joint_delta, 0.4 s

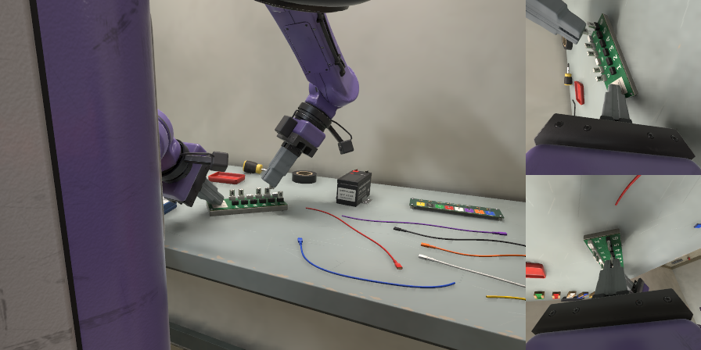R joints 113 8 -39 75 -145 97 1, 522 -398 61, 4 57 -82, -100 7 0, 3. L joints 72 -16 81 56 -126 -40 146, 536 -288 26, 49 -59 -64, -41 50 -77, 0. Torso joints 734. Camera -106 -162 236, 92 -32 -25, -33 -95 1

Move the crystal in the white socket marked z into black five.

R470510508473512493504497 L490479490458536505462500 T499
